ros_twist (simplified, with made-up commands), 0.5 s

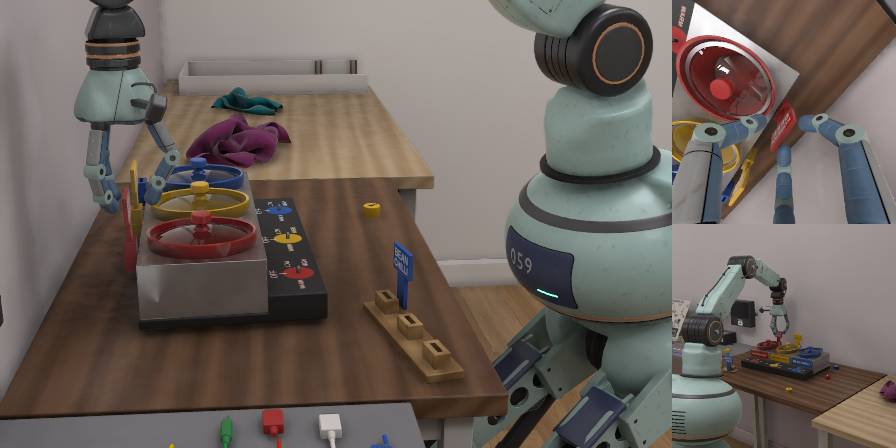R 597 -64 150, 0 2 -100, 96 -27 0, 40, tips 0 -31 146, 23 14 146, -23 13 147. Base. Camera 833 955 456, -43 -85 -32, -89 45 0

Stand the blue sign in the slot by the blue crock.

twist: {linear: {x: -0.139, y: 0.073, z: 0.081}, angular: {x: -0.01, y: 0.00, z: 0.06}}
gripper: {position: 0.042}
thumb: {thumb_x: 0.000, thumb_y: 0.002, thumb_z: 0.000}
index: {index_x: 0.000, index_y: 0.000, index_z: 0.000}
middle: {middle_x: 0.000, middle_y: 0.000, middle_z: 0.000}
cmd_vel: {linear: {x: 0.000, y: 0.000}, angular: {z: 0.000}}
